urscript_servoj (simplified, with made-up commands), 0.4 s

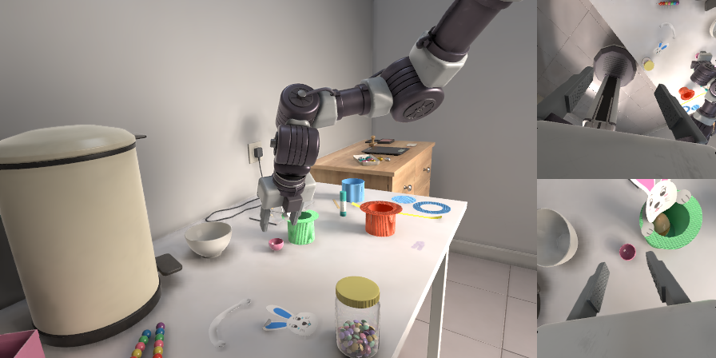R joints 11 49 -18 93 -75 -71 160, 417 -494 78, 19 -47 -86, -93 -38 0, 61. L joints 152 -5 -123 110 -30 46 -148, 373 -58 500, 0 0 -100, 0 -100 0, 104. Torso joints 738. Camera 396 190 373, 5 -96 -26, -100 -4 -7
right: servoj([0.1878, 0.8476, -0.3210, 1.6270, -1.3097, -1.2362, 2.7909])
right: rq_move(105)
left: servoj([2.6610, -0.0854, -2.1425, 1.9210, -0.5276, 0.8065, -2.5815])
left: rq_move(0)
set_torso([0.738])

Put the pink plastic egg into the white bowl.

right: servoj([0.1740, 0.8427, -0.3242, 1.5934, -1.1993, -1.2326, 2.6960])
right: rq_move(135)
left: servoj([2.6599, -0.0860, -2.1429, 1.9212, -0.5274, 0.8051, -2.5813])
